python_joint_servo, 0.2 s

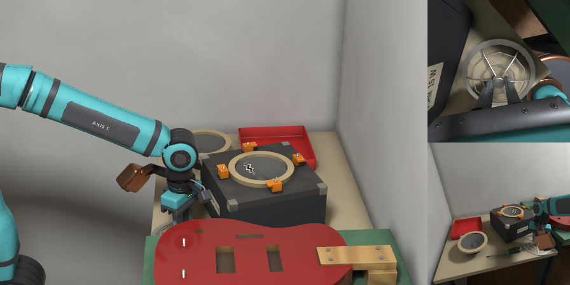R joints 31 -12 129 0 62 -142, 431 -226 793, 0 0 -100, -93 -36 0, 24. Base. Camera -357 -1456 1814, 52 72 -47, 81 -59 -2
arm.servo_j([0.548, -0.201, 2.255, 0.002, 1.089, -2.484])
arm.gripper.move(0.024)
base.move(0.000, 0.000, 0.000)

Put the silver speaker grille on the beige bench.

arm.servo_j([0.546, -0.200, 2.254, 0.002, 1.090, -2.482])
arm.gripper.move(0.039)
